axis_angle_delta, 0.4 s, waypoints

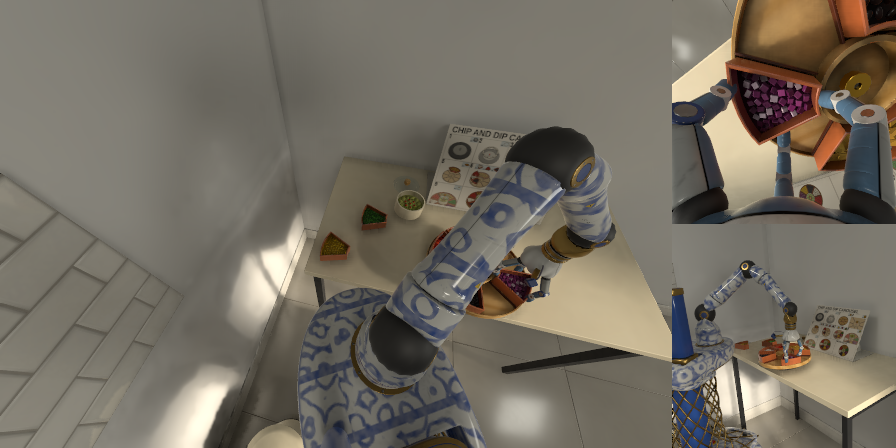R 147 -459 79, 2 6 -100, 100 0 2, 81, tips 0 -65 147, 39 27 147, -28 16 147. Base. Camera 9 131 775, 55 -16 -82, -27 -96 0

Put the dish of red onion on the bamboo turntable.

position: 0.0 0.0 0.1; rotation: -0.50 0.86 0.14 0.1; gripper: 9.6; thumb: 0.0 -0.5 0.0; index: 1.2 0.7 -0.1; middle: -0.9 0.5 0.0
base: 0.0 0.0 0.0
